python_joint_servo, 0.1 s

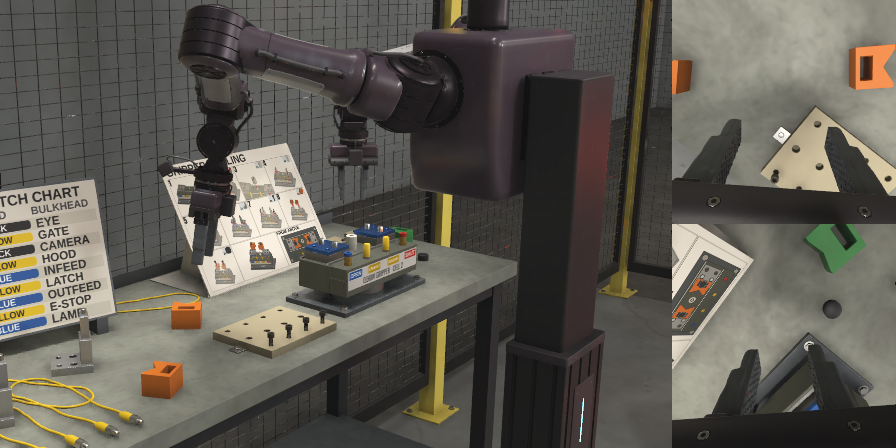R joints 105 42 -121 82 -70 14 -6, 550 -290 161, 0 0 -100, -70 -71 0, 38. L joints 118 52 -132 113 -70 0 -2, 448 298 169, 7 14 -99, 53 -84 -9, 68. Torso joints 845. Base. Camera -738 1449 657, 59 -77 -25, -79 -61 1
right.servo_j([1.830, 0.734, -2.119, 1.428, -1.225, 0.242, -0.106])
right.gripper.move(0.038)
left.servo_j([2.062, 0.910, -2.310, 1.971, -1.229, 0.003, -0.040])
left.gripper.move(0.068)
torso.move(0.845)
base.move(0.000, 0.000, 0.000)

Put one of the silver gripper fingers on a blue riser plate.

right.servo_j([1.830, 0.733, -2.119, 1.427, -1.225, 0.242, -0.106])
left.servo_j([2.069, 1.045, -2.324, 1.929, -1.271, -0.069, -0.098])
